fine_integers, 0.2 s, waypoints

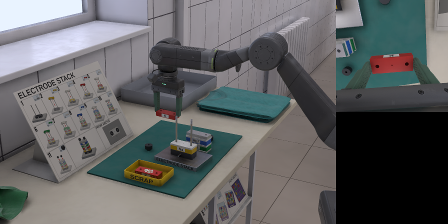R 703 -257 109, 1 0 -100, 91 -41 1, 79. Camera 446 1399 739, 14 -92 -35, -99 -15 0
70345,-25682,10926,26298,17054,83,7886

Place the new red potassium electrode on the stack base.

68478,-21610,14040,26327,17085,67,7162
